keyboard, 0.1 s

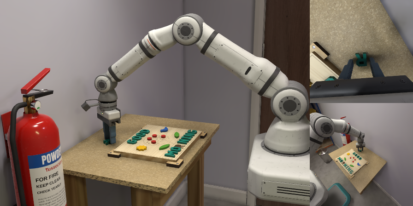R -191 559 1411, 0 100 0, -53 0 85, 43. Base. Camera 579, -1 29 96, 100 3 0

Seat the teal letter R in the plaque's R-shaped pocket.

> r2
